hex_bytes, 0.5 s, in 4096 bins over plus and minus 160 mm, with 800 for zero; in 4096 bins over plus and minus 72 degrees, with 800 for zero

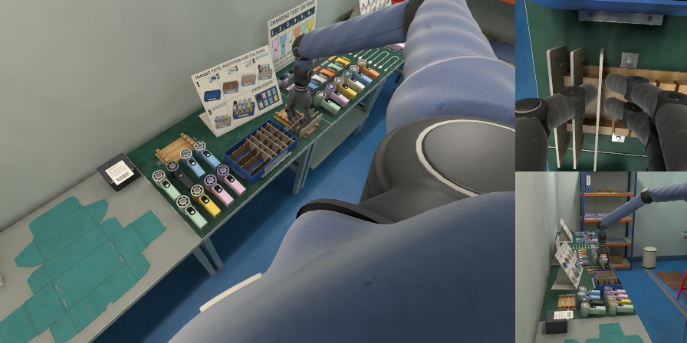R 193 856 869, 5 100 -4, -71 6 70, 7, tips 0 -15 176, 15 14 178, -15 15 178. Base. Camera 1721, 0 83 55, 100 0 0

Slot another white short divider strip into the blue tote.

7FE7F97FB800800800FFF8008308048007CE8018007BF801800800800
